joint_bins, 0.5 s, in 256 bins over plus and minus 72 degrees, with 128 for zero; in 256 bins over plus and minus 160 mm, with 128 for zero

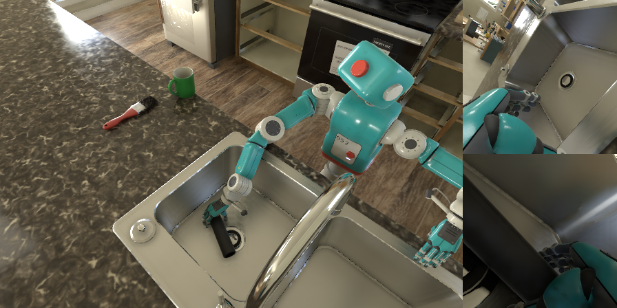R joints 91 21 -122 43 65 -32 79, 544 -182 20, 17 9 -98, 90 -41 12, 57, tips 10 -3 82, 14 64 83, 3 64 83, -8 65 80, -19 65 70. L joints 46 86 -5 114 85 -88 25, 323 299 241, 0 0 -100, -100 0 0, 63, tips 10 8 81, 14 -69 82, 3 -70 83, -8 -70 80, -19 -69 68. Torso joints 263. Camera 811 129 869, -47 -43 -77, -68 73 1

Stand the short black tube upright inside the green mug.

127 127 128 127 128 128 127 231 128 128 128 128 128 128 128 128 128 128 128 128 128 128 128 128 128 128 128 128 128 128 255 128 128 128 128 128 128 128 128 128 128 128 128 128 128 128 128
